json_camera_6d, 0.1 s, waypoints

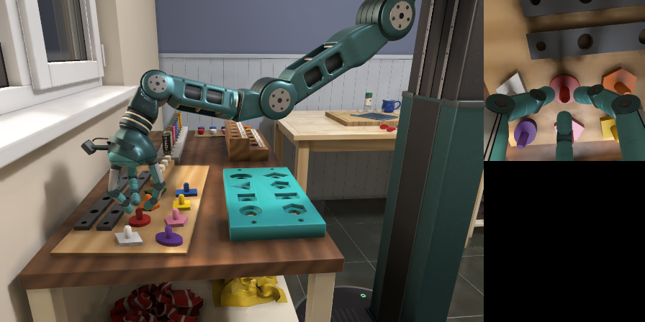R -221 89 698, 0 95 30, 57 -25 78, 26, tips 0 -21 153, 18 11 152, -18 11 152. Base. Camera 1154, 1 -95 -31
{"arm": {"position": [-0.221, 0.089, 0.698], "rotation": [-0.820, -0.178, 0.544, 0.573, -0.247, 0.782], "gripper": 0.026, "thumb": [0.000, -0.021, 0.153], "index": [0.018, 0.011, 0.152], "middle": [-0.018, 0.011, 0.152]}, "base": [0.000, 0.000, 0.000]}

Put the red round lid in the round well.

{"arm": {"position": [-0.220, 0.105, 0.704], "rotation": [-0.820, -0.177, 0.544, 0.572, -0.246, 0.782], "gripper": 0.026, "thumb": [0.000, -0.021, 0.152], "index": [0.019, 0.011, 0.153], "middle": [-0.019, 0.011, 0.153]}, "base": [0.000, 0.000, 0.000]}
